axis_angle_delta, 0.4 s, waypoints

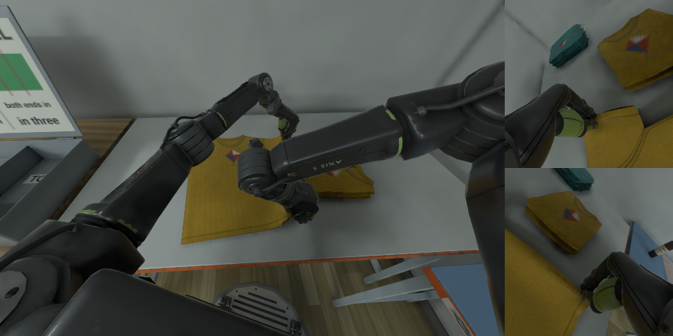R 349 -22 53, 1 -1 -100, 45 -89 2, 0, tips 15 36 123, 21 47 125, 6 46 125, -12 47 122, -27 49 110. L 658 41 56, 0 -1 -100, -40 92 -1, 0, tips 16 -39 126, 22 -52 126, 6 -49 126, -12 -47 122, -27 -49 110. Base. Camera 100 22 461, 65 18 -73, 27 -96 0

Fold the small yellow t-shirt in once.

right position: -0.2 0.2 1.2; thumb: 0.4 3.0 -1.4; index: -0.2 -1.8 -0.9; middle: -0.1 -0.8 -0.5; ring: 0.0 0.1 0.0; little: 0.0 0.0 0.0
left position: -0.8 1.6 3.1; rotation: -0.34 0.05 0.94 0.4; thumb: 0.4 -3.9 -2.0; index: -0.3 2.1 -1.0; middle: -0.1 1.1 -0.6; ring: 0.0 -0.1 0.0; little: 0.0 0.0 0.0
base: -0.1 0.0 0.0
